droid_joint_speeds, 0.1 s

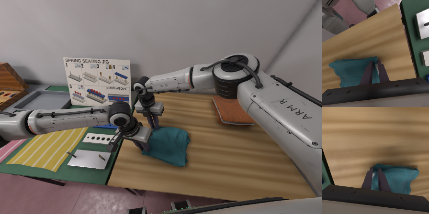R joints 94 -2 -119 62 -70 77 84, 487 -18 780, -12 -14 -98, -42 -89 17, 17. L joints 77 30 -95 111 78 -73 57, 372 40 779, -2 -18 -98, 42 89 -18, 18. Torso joints 313. Base. Head -7 46. Camera 149 -10 1283, 69 -8 -72, -12 -99 0

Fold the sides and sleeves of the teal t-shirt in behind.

[0.14, 0.16, -0.09, 0.30, 0.08, -0.26, 0.05, 0.90, 0.06, -0.13, -0.03, 0.03, -0.07, -0.13, 0.17, 0.90, -0.007, 0.000, 0.000, 0.00, 0.00, 0.00]
